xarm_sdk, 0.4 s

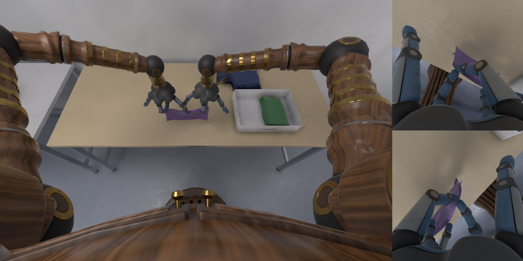R 624 -67 981, 0 0 -100, -97 25 0, 0, tips 0 -12 174, 124 0 174, 0 7 173, -116 0 177. L 626 147 982, 0 -1 -100, 97 -25 0, 0, tips 0 10 175, 123 0 175, 0 -8 173, -115 0 177. Base. Camera 103 -1 1701, 46 -2 -89, -3 -100 0
right.set_servo_cartesian([624.0, -66.9, 981.3, -179.9, -0.2, -104.5])
right.set_gripper_position(0)
right.move_thumb(0.0, -12.3, 173.9)
right.move_index(124.4, 0.0, 173.9)
right.move_middle(0.1, 7.0, 172.6)
right.move_ring(-115.8, 0.0, 177.3)
left.set_servo_cartesian([625.6, 147.3, 981.8, 179.9, 0.5, 75.7])
left.set_gripper_position(0)
left.move_thumb(0.0, 10.3, 174.8)
left.move_index(122.6, 0.0, 175.0)
left.move_middle(0.0, -8.4, 173.5)
left.move_ring(-115.3, 0.0, 177.0)
base.move(0.0, 0.0, 0.0)

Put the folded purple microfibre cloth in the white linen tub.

right.set_servo_cartesian([638.5, -67.2, 1015.4, -179.9, -0.3, -104.5])
right.move_thumb(0.0, -7.6, 171.3)
right.move_index(129.3, 0.0, 170.3)
right.move_middle(0.0, -1.3, 167.3)
right.move_ring(-116.1, 0.0, 177.2)
left.set_servo_cartesian([639.4, 147.4, 1016.3, 180.0, 0.4, 75.8])
left.move_thumb(0.0, 4.9, 171.2)
left.move_index(129.0, 0.0, 170.1)
left.move_middle(0.0, 1.0, 167.5)
left.move_ring(-115.8, 0.0, 177.3)
base.move(0.0, -0.1, 0.0)
